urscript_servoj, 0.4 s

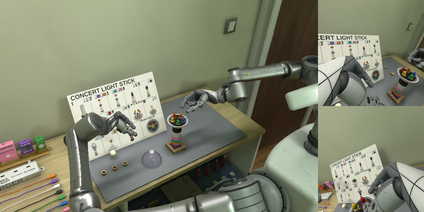R joints 71 68 -70 115 -135 24 -57, 612 -50 216, 7 89 -45, 99 -10 -3, 11, tips 15 31 134, 16 70 135, 7 47 80, -11 43 71. L joints 42 61 -27 86 -69 64 -172, 622 217 215, -29 -64 -71, -91 41 0, 12, tips 15 -31 134, 16 -71 136, 7 -47 80, -11 -43 72. Torso joints 646. Base. Camera -137 686 986, 64 -50 -59, -60 -80 3
servoj([1.2422, 1.1818, -1.2236, 2.0124, -2.3488, 0.4182, -1.0010]) # right
rq_move(227) # right
set_thumb([0.015, 0.031, 0.134]) # right
set_index([0.016, 0.070, 0.135]) # right
set_middle([0.007, 0.047, 0.080]) # right
set_ring([-0.011, 0.043, 0.071]) # right
servoj([0.7265, 1.0619, -0.4761, 1.4984, -1.1979, 1.1108, -3.0086]) # left
rq_move(226) # left
set_thumb([0.015, -0.031, 0.134]) # left
set_index([0.016, -0.071, 0.136]) # left
set_middle([0.007, -0.047, 0.080]) # left
set_ring([-0.011, -0.043, 0.072]) # left
set_torso([0.646])
set_base([0.000, 0.000, 0.0000])

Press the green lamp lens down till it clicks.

servoj([1.4674, 1.1233, -1.3416, 2.0151, -2.1953, 0.6978, -1.0791]) # right
rq_move(216) # right
set_thumb([0.015, 0.028, 0.134]) # right
set_index([0.016, 0.073, 0.135]) # right
set_ring([-0.011, -0.043, 0.071]) # left
set_base([0.000, 0.000, -0.0002])
